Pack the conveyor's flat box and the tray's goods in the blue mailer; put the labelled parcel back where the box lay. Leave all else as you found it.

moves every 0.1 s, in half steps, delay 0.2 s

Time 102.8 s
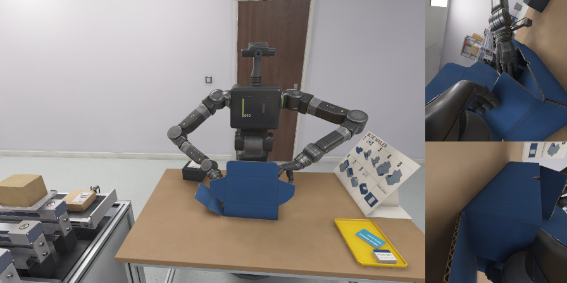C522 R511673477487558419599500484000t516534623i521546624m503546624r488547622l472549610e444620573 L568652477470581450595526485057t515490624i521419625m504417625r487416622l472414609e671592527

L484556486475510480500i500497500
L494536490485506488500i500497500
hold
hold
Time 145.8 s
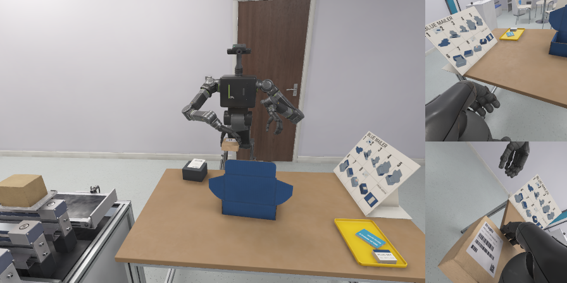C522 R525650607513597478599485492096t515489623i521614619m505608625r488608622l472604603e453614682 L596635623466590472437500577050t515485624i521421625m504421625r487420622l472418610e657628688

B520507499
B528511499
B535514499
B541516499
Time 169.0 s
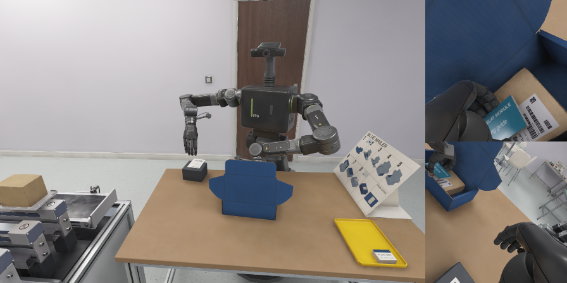C522 R471632546500600500505500400071t515504624i521590625m504590625r488591622l472591608e454585647 L547667482512599497521501598054t515487625i520419626m504419625r487424622l473422609e616594478

hold
L503498501
hold
Lt499487498i500507499r501502499
hold
Lt499489499i500506499m500503500
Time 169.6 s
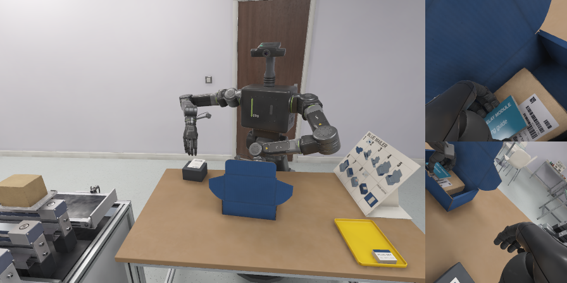C522 R471632546500600500505500400071t515504624i521590625m504590625r488591622l472591608e454585647 L547667482512599497521500598054t515487625i521419626m504419625r487424622l473422609e616594478

Lt500496500i500502500m500501500r500501500
Lt501500500i500500501m500499500r499499501
Lt501501500i500499500r499498501l500499500
Lt500502500i500498500m500498500r500497500l500497500
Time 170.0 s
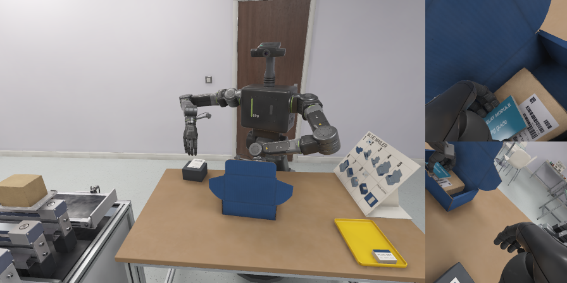C522 R471632546500600500505500400071t515504624i521590625m504590625r488591622l472591608e454585647 L547667482512599498521500598055t515488625i521418626m504418625r488424622l473422609e616594478

L502500499t500502500i500497500m500498500r500497500l500496500
Lt500505500i500496500m500496500r500495500l500495500
Lt500509500i500490500m500491500r500486500l500487498
Li500489499l500488498
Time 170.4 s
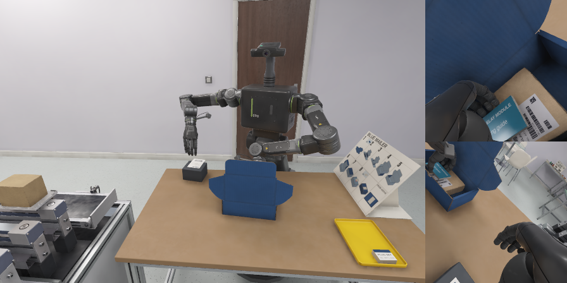C522 R471632546500600500505500400071t515504624i521590625m504590625r488591622l472591608e454585647 L547667482512599498521500598061t515491625i521415626m504415625r487420622l473418609e616594478

Li500491499
Li500499500r500498499
L503494501i500502500
L504486502i500503500
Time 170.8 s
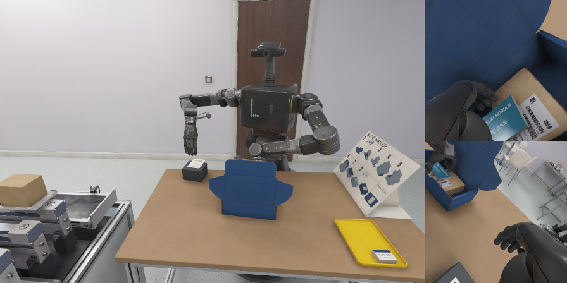C522 R471632546500600500505500400071t515504624i521590625m504590625r488591622l472591608e454585647 L547667482512599498521500598078t515499625i521404625m504408625r487407622l473406607e616594478

L505456504
L509422506
L542420511499504498500e538454490
L582440514496508498500e573456492
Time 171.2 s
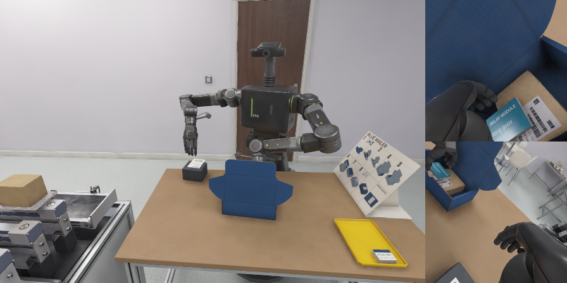C522 R471632546500600500505500400071t515504624i521590625m504590625r488591622l472591608e454585647 L548658483512599498521500598077t515499624i521407625m504408625r487407621l473406607e617590477

L611468510495516496500
L628488504494524494500
L632500494493534493500
L627502488489540490500e671476557
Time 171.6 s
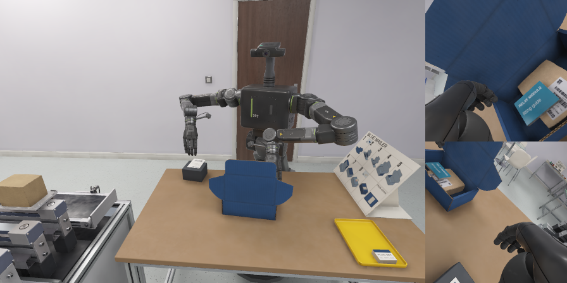C522 R471632546500600500505500400071t515504624i521590625m504590625r488591622l472591608e454586647 L570649485514599492533503594077t515499624i521407625m504408625r487407621l473406607e640583477

L624502478486544490500e679472588
L617502468487546491500
L611506451489546490500
L604508432488544489500
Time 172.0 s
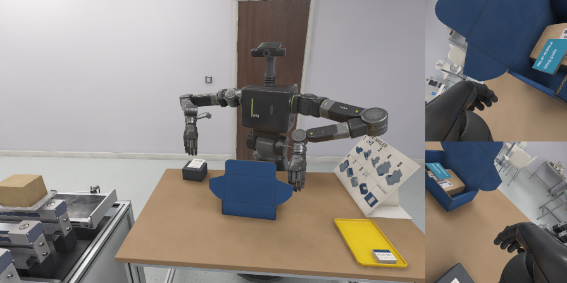C522 R471632546500600500505500400071t515504624i521590625m504590625r488591622l472591608e454585647 L597650479516596478562508578077t515499624i521407625m504407625r487407621l473406607e678578496

L592510410487544491500
L577510397488542493500
L563508398490536492500
L550506411491528494500
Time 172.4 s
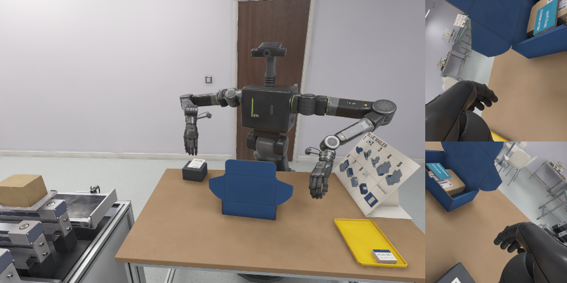C522 R471631547500600500505500400071t515504624i521590625m504590625r488591622l472591608e454585647 L617652462513593465585508553077t515499624i521407625m504407625r487407621l473406607e696576519

L543506423492526495500
L536504434492522495500
L528502447493518497500
L524502456495516496500
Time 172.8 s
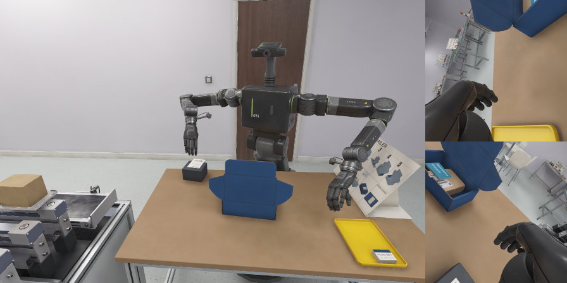C522 R471631546500600500505500400071t515504624i521590625m504590625r488591622l472591608e454585647 L627654444509590458594507535077t515499624i521407625m504407625r487407621l473406607e696574518

L524502456495514496500
L524502456495514496500
L527504452495516496500
L531506445495520496500
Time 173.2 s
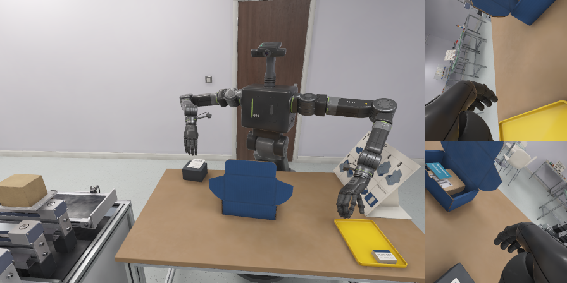C522 R471631546500600500505500400071t515504624i521590625m504590625r488591622l472591608e454585647 L632654435506589454597506525077t515499624i521407625m504407625r487407621l473406607e694575515

L532504439492522495500
L535504435492522495500
L540506429494524494500
L543506423491528494500
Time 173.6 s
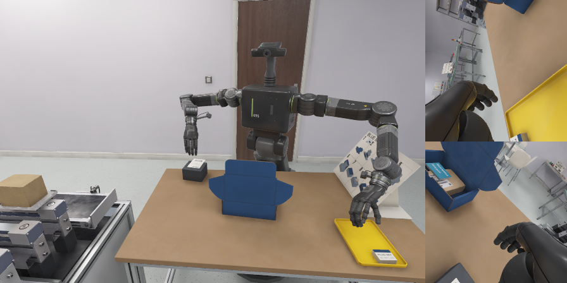C522 R471631546500600500505500400071t515504624i521590625m504590625r488591622l472591608e454585647 L640656421501586449600503509077t515499624i521407625m504407625r487407621l473406607e689577507

L537504431492524495500
L520502461495512496500
L507498488
hold
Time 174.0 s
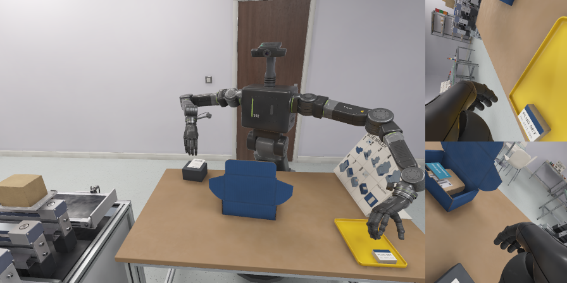C522 R471631546500600500505500400071t515504624i521590625m504590625r488591622l472591608e454585647 L647657407495584446600501492077t515499624i521408625m504407625r487407621l473406607e680582498

hold
L501498502500500500500
L500500500i500501500m500501500r500501500l500501500
L497522499500498500500t500497500i500503500e497518502
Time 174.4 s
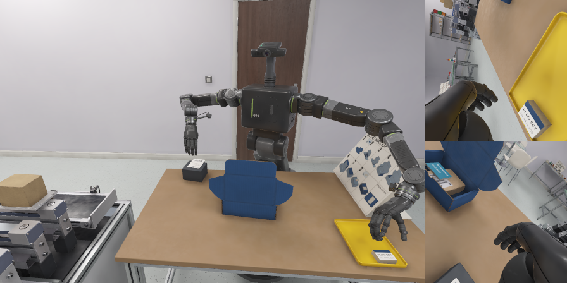C522 R471631546500600500505500400071t515504624i521590625m504590625r488591622l472591608e454585647 L647657407496584446600500492077t515499624i521407625m504407625r487407621l473406607e679582497

L497550499500494500500t501500500i500501500e491534501
L499562503t500499500l500501501e486538497
L498550501500498500500l500502501e485534495
L498538501l500501500e487530499
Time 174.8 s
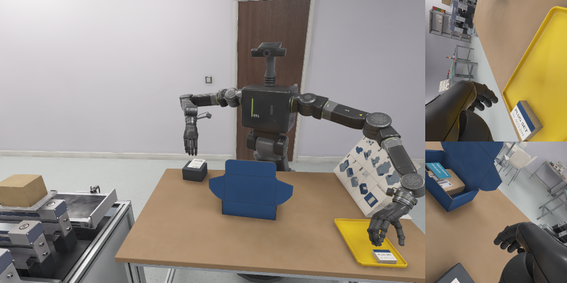C522 R471632546500600500505500400071t515504624i521590625m504590625r488591622l472591608e454585647 L647666407497584446600500495075t515498625i521409625m504408625r487408621l473407608e677588496

L498532501l500499500e487528499
L498530501e487526499
L498530501e487526501
L500520500e491520501
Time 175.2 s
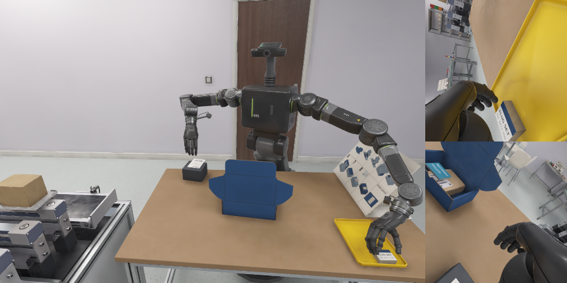C522 R471631546500600500505500400071t515504624i521590625m504590625r488591622l472591608e454585647 L647674407497584446600500495074t515498625i521409625m504408625r487408621l473407608e674595496

Le496506500
L498498501
hold
hold
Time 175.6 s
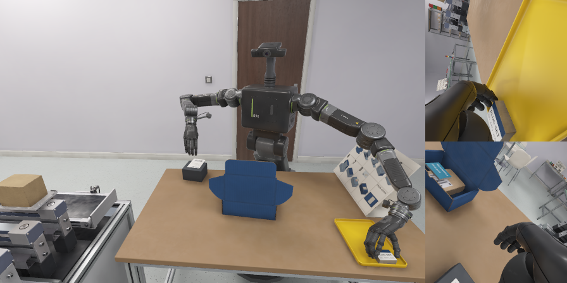C522 R471631546500600500505500400071t515504624i521590625m504590625r488591622l472591608e454585647 L647677407497584446600500495074t515498625i521409625m504408625r487408621l473407608e673597496

hold
hold
L500496500
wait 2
L501498502i500502500m500501500r500502500
Lt500496500i500506500m500505500r500506500l500503501
hold
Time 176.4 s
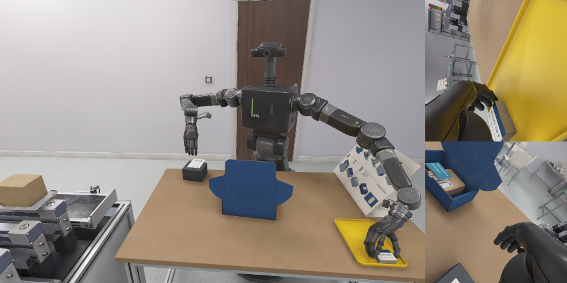C522 R471631546500600500505500400071t515504624i521590625m504590625r488591622l472591608e454585647 L647677407497584446600500495074t515498625i521409625m504409625r487409621l473407608e673597496

Lt500496500i500506500m500505500r500505500l500505501
Lt500496500i500506500m500505500r500505500l500506501
Lt500496500i500506500m500505500r500505500l500506500
Lt500496500i500505500m500505500r500505500l500504500
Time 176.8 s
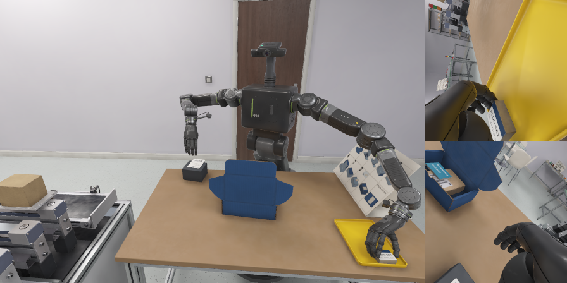C522 R471631546500600500505500400071t515504624i521590625m504590625r488591622l472591608e454585647 L648677407497584446600500495062t515493625i521417625m504415625r487416621l473413609e673597496

Lt500496500i500505500m500505500r500505500l499504500
Lt500501500i501500500m500505500r500505500l499505500
Lt500499500m500501500r500505500l500505500
Lt500494500i500502500l500504500
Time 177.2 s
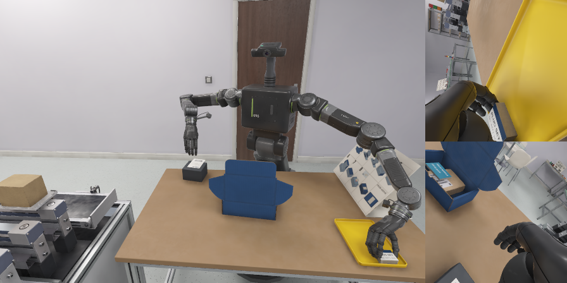C522 R471631546500600500505500400071t515504624i521590625m504590625r488591622l472591608e454585647 L648677407497584446600500495056t515491625i521421625m504420626r487422621l472419609e673597496

Lt500489500i500505500m500501500
Lt501487499i500506499m500503499
Li500507499
Lt501488499i500508499m500506499r500502500l500502500
hold
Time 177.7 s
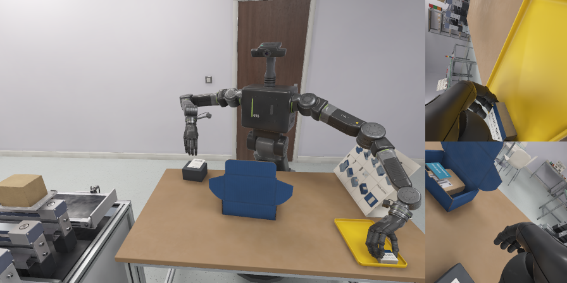C522 R471631546500600500505500400071t515504624i521590625m504590625r488591622l472591608e454585647 L648677407497584446600500495054t515489624i521421625m504420626r487427621l472425609e673597496

hold
L498472501
L497442502500498500500e532472520
L494418509499494498500e546456528
L485414521501492497500
L470436535501486497500
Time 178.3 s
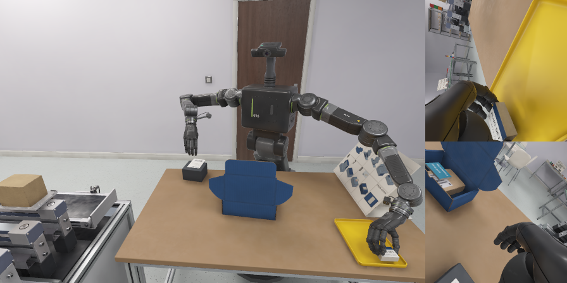C522 R471631546500600500505500400071t515504624i521590625m504590625r488591622l472591608e454585647 L647669407498584446600500496054t516489625i521421625m504420626r487427621l472425609e679591499

L460466549501478497500
L454480555503476498500
L457484551503478498500
L463488542502482499500
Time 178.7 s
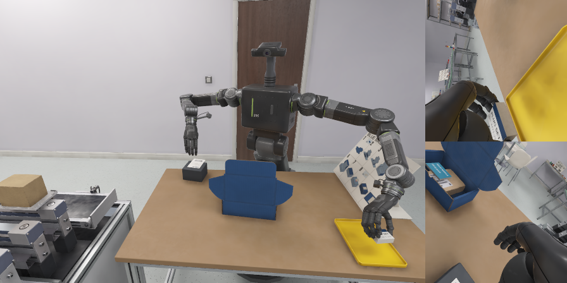C522 R471631546500600500505500400071t515504624i521590625m504590625r488591622l472591608e454585647 L641658416508584447600497509054t516489625i521421625m504420626r487427621l472425609e688580506

L468492539502484499500
L467494538502484499500
L467494538501484497500
L468494539502482496500
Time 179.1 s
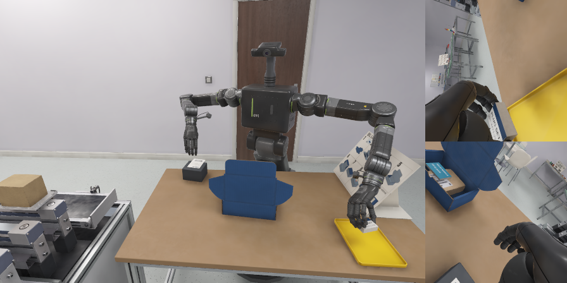C522 R471631546500600500505500400071t515504624i521590625m504590625r488591622l472591608e454585647 L634655426516585449597496523054t516489625i521421625m504420626r487427621l472425609e690576509

L461492546502478496500
L453490553502474496500
L449490558501472497500
L439488572501466494500
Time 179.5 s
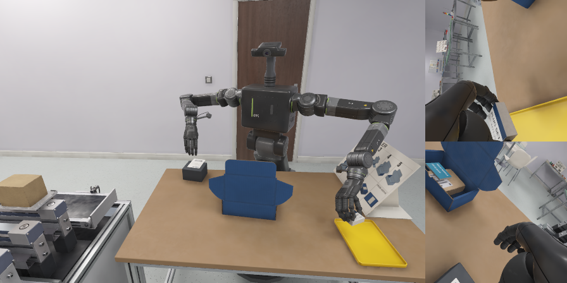C522 R471631546500600500505500400071t515504624i521590625m504590625r488591622l472591608e454585647 L627655434524585453594493534054t516489625i521421625m504420626r487427621l472425609e691576510

L429486586503458493500
L420484594503456493500
L421486593503456493500e423574435
L448488564501470494500e436552451
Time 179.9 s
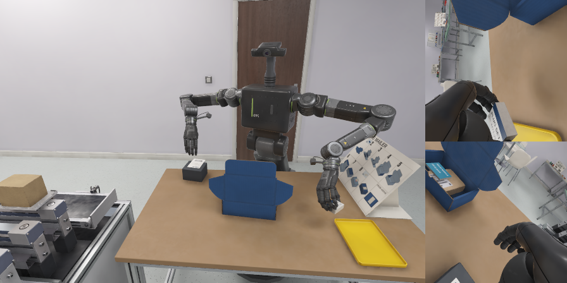C522 R471631546500600500505500400071t515504624i521590625m504590625r488591622l472591608e454585647 L615652450538584461582489557054t516489625i521421625m504420626r487427621l472425609e687581505

L480494525e467520478
hold
L503502501502500499500
hold
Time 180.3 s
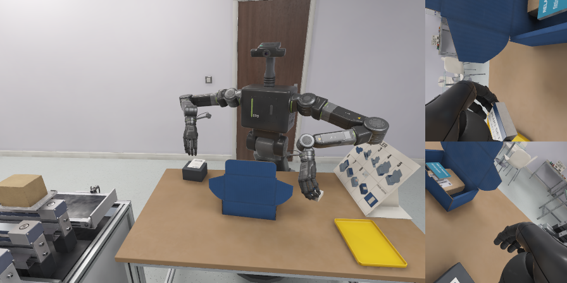C522 R471632546500600500505500400071t515504624i521590625m504590625r488591622l472591608e454585647 L604650464548583471567487573054t516489625i521421625m504420626r487427621l472425609e676591496

Lt499488499i499508500m500505499 B498497507
B493492521
B488485538
B484479551
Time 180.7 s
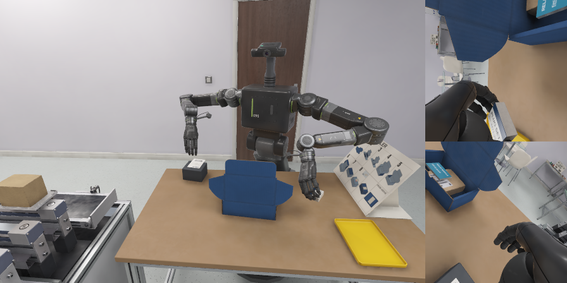C522 R471631545500600500506500400071t515504624i521590625m504590625r488591622l472591608e452585645 L606650465548583472566486574054t515489625i521421626m504420626r487427621l472425609e677592500

B481475560
B479473566
B479473565
B481476559
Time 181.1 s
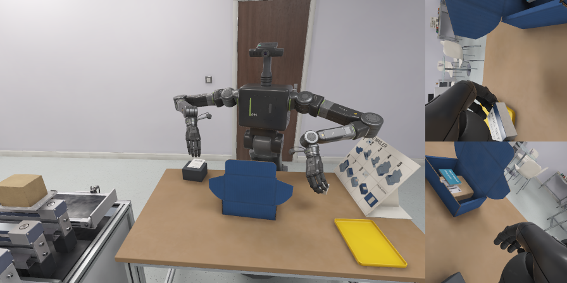C522 R475631541500600500520500402071t515504624i521590625m504590625r488591622l472591608e443585638 L619650480552583479555486582054t515489624i521421626m504420626r487427621l472425609e684592522

B486481547
B490487533
B495494516
hold
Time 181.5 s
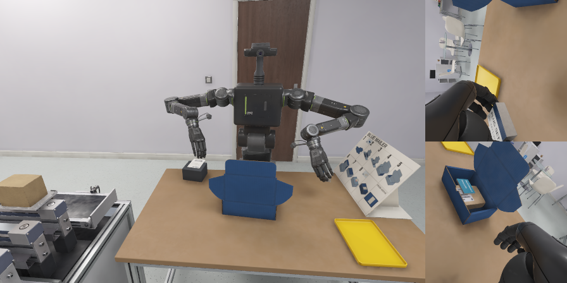C522 R480631536500600499537499407071t515504624i521590625m504590625r488591622l472591608e431586625 L633650502555583488540487591054t515489624i521421626m504420626r487427621l472425609e690592554

hold
hold
L498498501500498500500
hold
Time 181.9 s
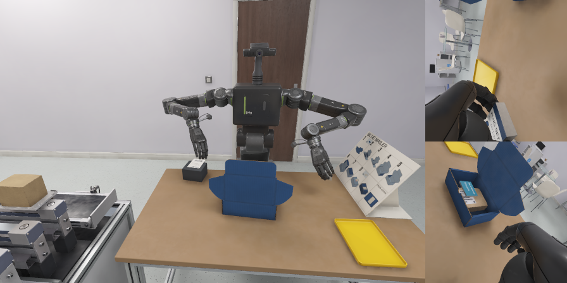C522 R481631534500600500540500408071t515504624i521590625m504590625r488591622l472591608e430585623 L635650505555583490537486592054t515489624i521421626m504420626r487427621l472425609e690592559

hold
hold
hold
L452500481498496501500
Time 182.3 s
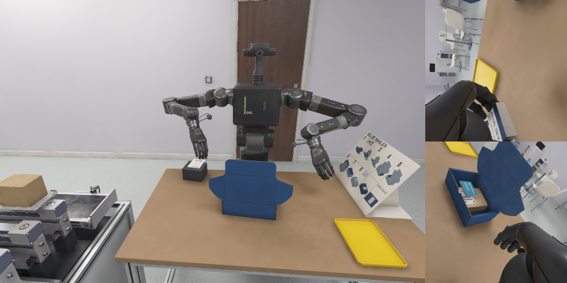C522 R481632535500600500540500408071t515504624i521590625m504590625r488591622l472591608e430585623 L635650505555583491536486592054t515489624i521421626m504420626r487427621l472425609e690592559

L404502461497494502500
L384500455496492500500
L381496455494492502500
L385496457494494502500t501488499e392536427
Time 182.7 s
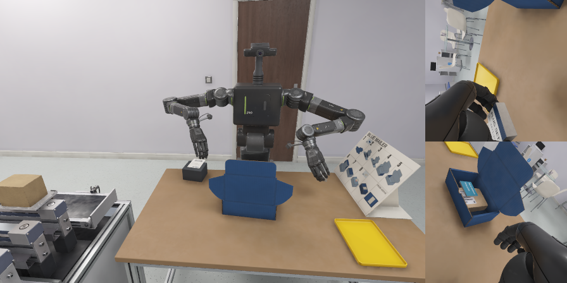C522 R481631535500600500540500408071t515504624i521590625m504590625r488591622l472591608e430585623 L622651500554583491534488593054t515489624i521421626m504420626r487427621l472425609e676602545

L386496459494494502500e387526434
L388496462494494502500e385522445
L388496465494494502500e384518455
L384496474494494502500e383512465
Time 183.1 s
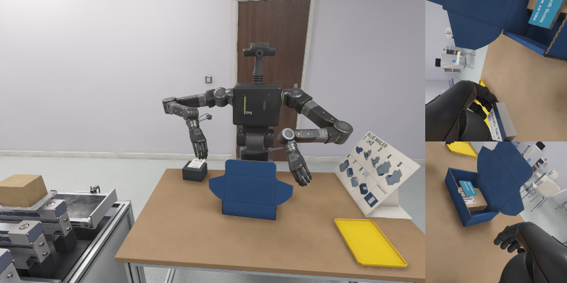C522 R481632534500600500540500408071t515504624i521590625m504590625r488591622l472591608e430585623 L599650491554583491529492595054t515489624i521421626m504420626r487427621l472425609e658608534

L383496487494496502500e382508475
L382496501495496503500e384506486
L383498513495496503500e381504495
L385498516494496502500e382500504
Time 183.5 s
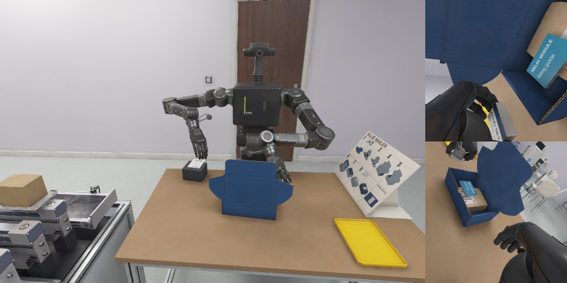C522 R481632534500600500540500408071t515504624i521590625m504590625r488591622l472591608e430586623 L570650485554583490524496597054t515489624i521421626m504420626r487427621l472425609e625611525

L388500514494496502500e384494512
L393504507e390480513
L402510498e399462512
L424526496e417468515
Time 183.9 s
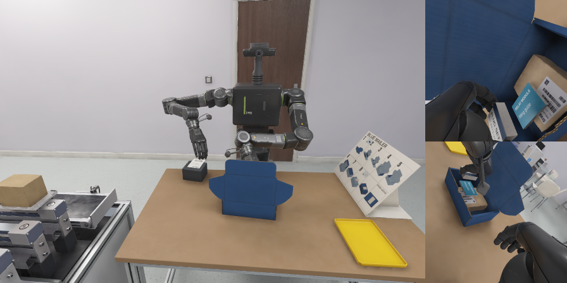C522 R481632534500600500540500408071t515504624i521590625m504590625r488591622l472591608e430586623 L547650488554584489521499598054t515489624i521421626m504420626r487427621l472425609e605611526

L448542493499500503500e438490523
L476556496e465514523
L494558499
L503546501
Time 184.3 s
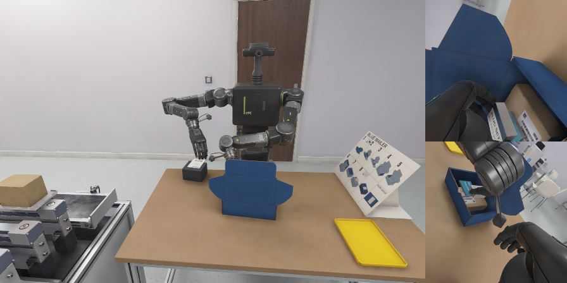C522 R481632534500600500540500408071t515504624i521590625m504590625r488591622l472591608e430586623 L529656487554583490520499598054t515489624i521421626m504420626r487427621l472425609e586605530

L506528501
L504514502
hold
hold
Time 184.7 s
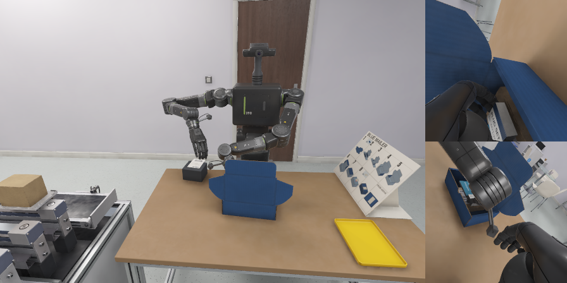C522 R481632534500600500540500408071t515504624i521590625m504590625r488591622l472591608e430586623 L528666487553584489520499598054t515489624i521421626m504420626r487427621l472425609e584609533

hold
R512486474500514496500t500499500i500501500m500501500r500501500l500502499 Lt501491499i500506499m500503499
R520476449499528491500 L503498501t500497500i500502500m500501500
R523472440501532490500i500501500 L503492501t500501500i500499500m500499500l500499500
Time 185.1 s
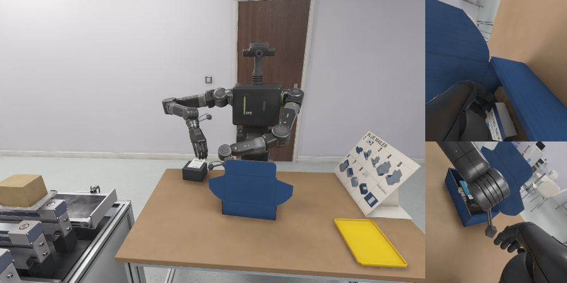C522 R482631532501600500536499407072t515503624i521590625m504590625r488591622l473591608e430588620 L528666487553584489521500598054t515490624i520421626m504420626r487427621l472425609e584610533

R521472439501532490500 L503478501t500501500m500499500r500498500l500498500
R522472441499530491500 L505446504t500501500i500498500m500498500r500497500l500497500
R521472444499530491500 L510416508t500502500i500498500m500497500r500497500l500497500e520464475
R522474446501532490500 L537406505500498507500t500505500i500493500m500494500r500493500l500493500e552446455
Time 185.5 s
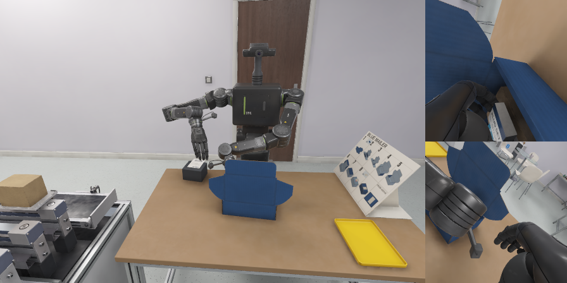C522 R485626520508600499515498401073t515503624i521591625m504591625r488592622l473590609e432594609 L528663487553584489521500598057t515491624i520420626m504419626r487426621l472424609e585609533

R521474444501532490500 L569412501501496513500t500509500i500489500m500490500r500485501l500487499e585436444
R523474443499532491500 L599426496504496517500t500506500r500485500l500488499e617452449
R523476443499530491500 L613436495504496521500r500490500e632472466
R523478443499528491500 L618436491506494525500l500497499
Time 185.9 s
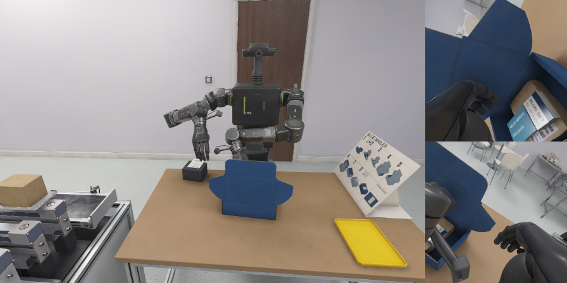C522 R490620506517599496488498401073t515503624i521591625m504591625r488592622l473590609e439599590 L541643487546588490519501598075t515499624i520409626m504409626r487411622l472410609e604596521

R520478442498526494500 L615432486506494527500l500498499
R517484442500522496500 L605424478505492535500t500499500i501500500
R519490440500518496500 L593414467505490542500
R518498439500512496500 L570422446508488550500e600484524
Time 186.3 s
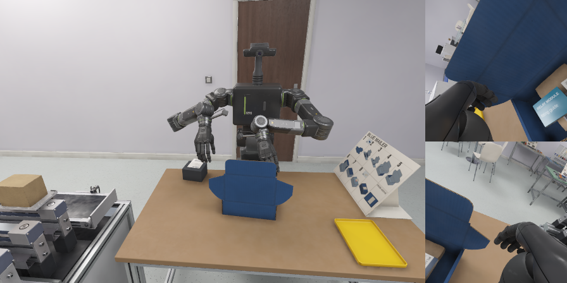C522 R495616492521597493469500405073t515503624i521591625m504591625r488592622l473590609e447600577 L564629484525597494515502599076t515499624i521408626m504408626r487408622l473409609e634593520

R517504437499506498500 L547438421508488554500e569500523
R514508436 L515474398506490551500e526522514
R511510443 L493506396505490544500e493528504
R505506466 L489510434503494527500
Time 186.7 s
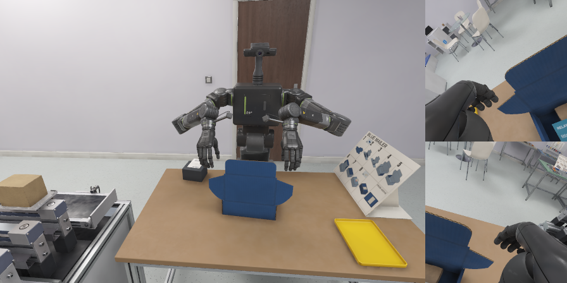C522 R499617478523597492463501407073t515503624i521591625m504591625r488592622l473590609e456600567 L573617467487599501506500600076t515499624i521408626m504408626r487408622l473409609e649593524

L494502480498498508500
hold
hold
hold
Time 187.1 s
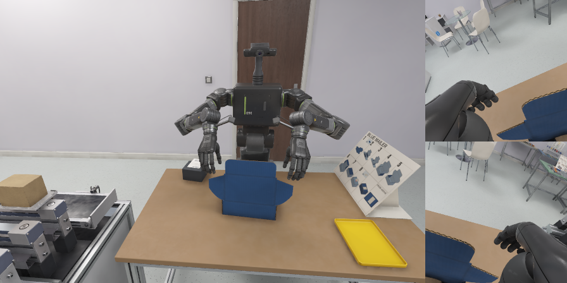C522 R499618473522597491463500407073t515503624i521591625m504591625r488592622l473590609e458600564 L571618458476597501503500600076t515499624i521408626m504408626r487408622l473409609e648595524

hold
L498502501
L499502503
hold
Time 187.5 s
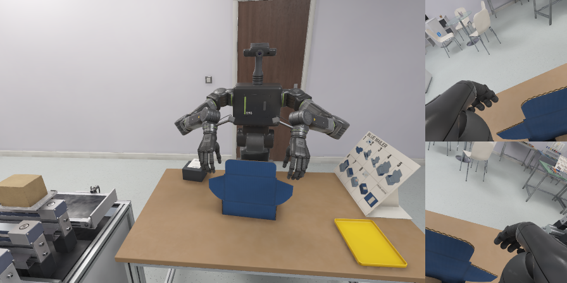C522 R499618474522597491463500407073t515503624i521591625m504591625r488592622l473590609e458600564 L571618458476597501503500600076t515499624i521408626m504408626r487408622l473409609e648595524

hold
hold
hold
R501506502t500505500i500495500m500495500r500495500l499496500 L501506502t500495500i500503500m500505500r500504500l500505501
R501516502l499496500 L499514503l500505501
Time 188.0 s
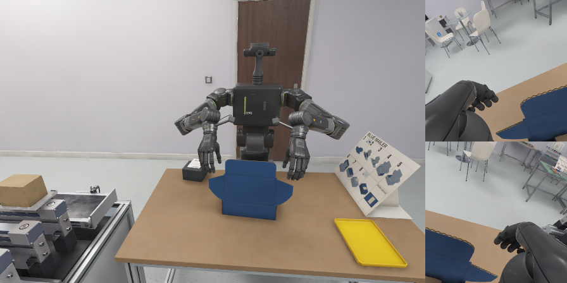C522 R499618474522597491463500407073t515503624i521591625m504591625r488592622l473590609e458600564 L571618459476597501503500600076t515499624i521408626m504408626r487408622l473409609e648596524

R501520502t500505500i500495500m500495500r500495500l499498500 L499518503t500495500i500503500m500505500r500504500l499503500
R501520502t500505500i500495500m500495500r500495500l499501499 L499516503t500495500i500503500m500505500r500504500l499498499
R499520503i500495500m500495500r500495500l499503498 L499516503t500495500i500503500m500505500r500504500l499497498
R499518503t500504500i500495500m500495500r500495500l499504498 L499516503t500496500i500503500m500505500r500505500l499495498
